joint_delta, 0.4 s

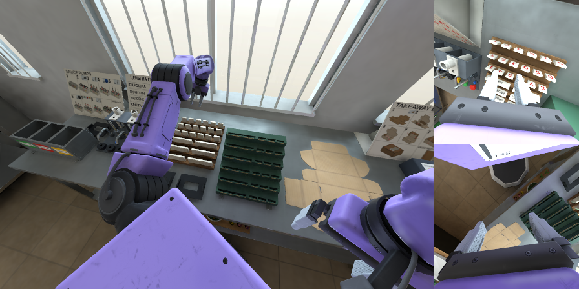R joints 128 40 96 131 95 114 -124, 258 -75 381, 0 0 -100, 0 100 0, 94. L joints 119 31 -13 44 7 -90 -145, 530 613 207, -21 19 -96, 55 -79 -28, 37. Torso joints 784. Base. Head 43 51. Camera 105 52 694, 46 43 -78, 68 -73 0

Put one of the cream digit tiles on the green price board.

R499500500500500499500500 L498484420523582568875500
